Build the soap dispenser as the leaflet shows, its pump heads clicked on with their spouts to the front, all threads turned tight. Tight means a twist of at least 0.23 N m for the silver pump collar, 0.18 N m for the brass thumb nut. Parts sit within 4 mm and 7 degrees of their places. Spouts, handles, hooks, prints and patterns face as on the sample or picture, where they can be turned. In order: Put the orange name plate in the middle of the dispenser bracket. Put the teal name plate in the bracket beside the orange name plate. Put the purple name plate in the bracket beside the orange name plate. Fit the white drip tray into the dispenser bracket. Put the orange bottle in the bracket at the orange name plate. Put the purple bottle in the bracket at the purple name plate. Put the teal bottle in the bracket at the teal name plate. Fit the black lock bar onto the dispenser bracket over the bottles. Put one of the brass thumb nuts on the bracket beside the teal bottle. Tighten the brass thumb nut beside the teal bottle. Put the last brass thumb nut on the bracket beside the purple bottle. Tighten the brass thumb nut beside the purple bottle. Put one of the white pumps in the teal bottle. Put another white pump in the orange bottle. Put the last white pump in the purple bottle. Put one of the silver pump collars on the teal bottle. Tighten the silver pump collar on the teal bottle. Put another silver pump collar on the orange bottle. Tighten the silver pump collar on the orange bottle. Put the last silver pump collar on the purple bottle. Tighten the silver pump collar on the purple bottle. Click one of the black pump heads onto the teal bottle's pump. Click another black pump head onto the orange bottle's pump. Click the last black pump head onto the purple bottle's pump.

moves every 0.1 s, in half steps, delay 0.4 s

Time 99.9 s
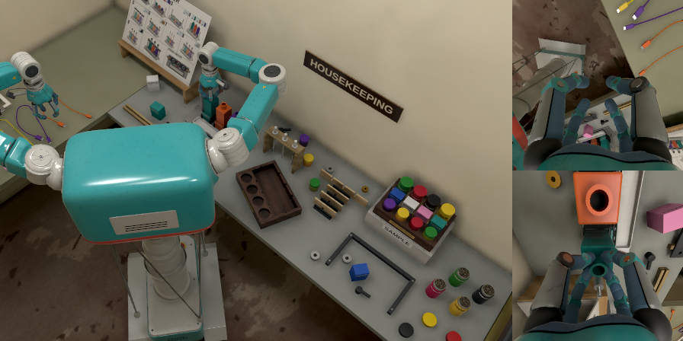C556 R469855578499600496400499495015t500487623i515500623m500515623r486500622e526789536 L332820523501600499412501548035t500524623i524500623m500476623r476500623e285761467

Rt500497500i503500500m500503500r497500500
Rt500497500m500503500r497500500
R499496498r499500500
Rt500498500
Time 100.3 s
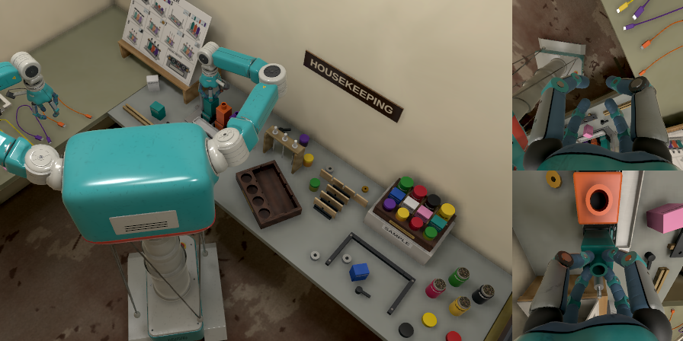C556 R469855578499600496400499495021t500484623i518500624m500518623r484500622e526789536 L332820523501600499412501548035t500524623i524500623m500476623r476500623e285761467

Rt500498500
Rr499500501
R501488498
R501474498r498500501
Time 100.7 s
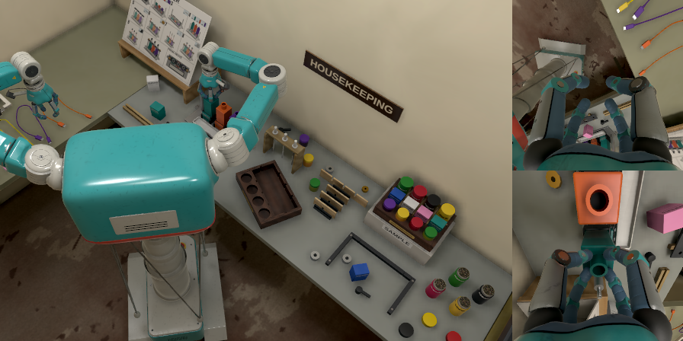C556 R469855578499600496400499495026t500481623i520500624m500520623r482500622e526789536 L332820523501600499412501548035t500524623i524500623m500476623r476500623e285761467

R498458494i501500499
R496444487501498502500r499500500
R487454462501476502500
R475478437501448502500t500498500i503500500m500502500r498500500
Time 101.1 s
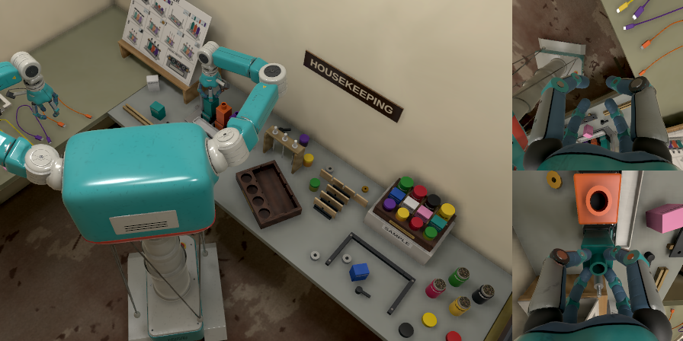C556 R469853578499600496400499495028t500480623i520500624m500520623r480500623e526788536 L332820523501600499412501548035t500524623i524500623m500476623r476500623e285761467

R469502426502436501500t500489500i511500500m500511500r489500500
R468520422502436501500t500481500i519500500m500519500r481500500
R468528422501440502500t500476500i524500500m500524500r476500500e495506504
R469528424501442502500e491508505
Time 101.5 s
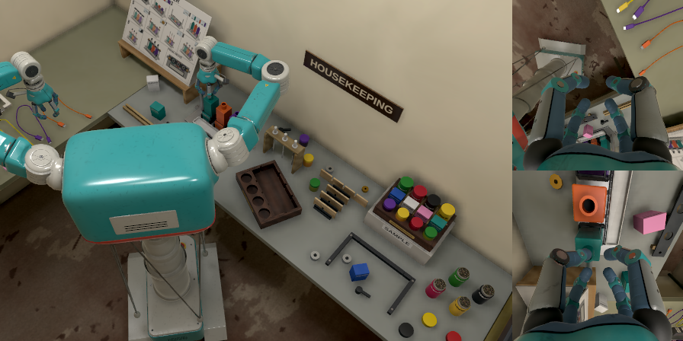C556 R466844571499600496403498476028t500479623i521500623m500521623r479500623e528784535 L332820523501600499412501548035t500524623i524500623m500476623r476500623e285761467

R467526426502440501500
R467528426502440501500
R469528426501442502500
R469528424500442500500
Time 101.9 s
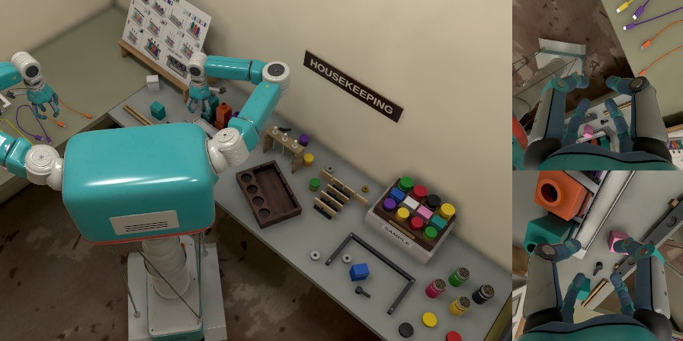C556 R457851552499600498429498430076t500455623i544500623m500544624r457500624e528786535 L332821523501600499412501548035t500524623i524500623m500476623r476500623e285761467

R467532426502440499500r499500500
R471536431502440501500
R476538442501452502500
R480542456500464500500
